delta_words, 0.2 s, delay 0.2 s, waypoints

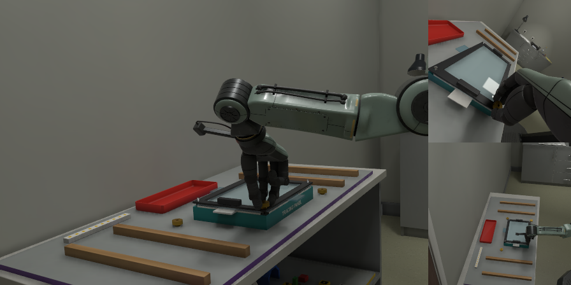R 91 289 1043, 0 100 0, 57 0 82, 19, tips 20 36 149, 30 73 151, 8 75 151, -13 49 79. Base. Camera 370, -1 15 99, 100 6 0

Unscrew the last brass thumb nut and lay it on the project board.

R up 1 ccw 9 close 16t500507498i499496498m500497498r500500499 B500500500
